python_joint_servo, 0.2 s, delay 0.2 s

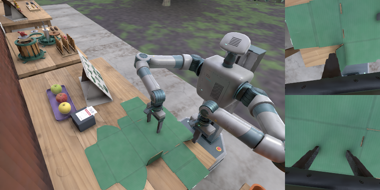R joints 99 22 -98 100 -83 84 -103, 581 -52 15, 0 0 -100, 0 -100 0, 95. L joints 101 45 -90 127 101 -92 82, 469 193 65, 1 1 -100, 0 -100 -1, 0. Torso joints 512. Base. Camera 1055 445 868, -45 -61 -66, -83 56 5
right.servo_j([1.720, 0.389, -1.708, 1.753, -1.453, 1.467, -1.793])
right.gripper.move(0.095)
left.servo_j([1.764, 0.785, -1.575, 2.216, 1.754, -1.601, 1.431])
left.gripper.move(0.000)
torso.move(0.512)
base.move(0.000, 0.000, 0.000)

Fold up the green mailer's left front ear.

right.servo_j([1.699, 0.383, -1.723, 1.750, -1.474, 1.448, -1.788])
left.servo_j([1.752, 0.606, -1.595, 2.173, 1.737, -1.554, 1.558])
torso.move(0.510)
